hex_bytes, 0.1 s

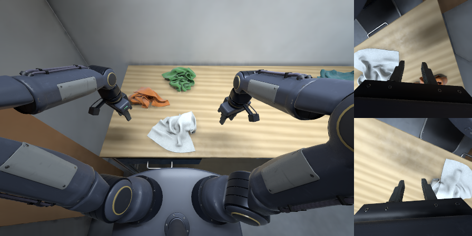R 224 513 321, 1 100 2, -90 2 -44, 40. L -240 514 343, 0 100 1, -83 -1 56, 40. Base. Head 0 57. Camera 1499, 0 84 54, 100 0 0

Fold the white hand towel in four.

7FB8608378037FE75BA257E67CA83F8067FD8F3A26800800800800800
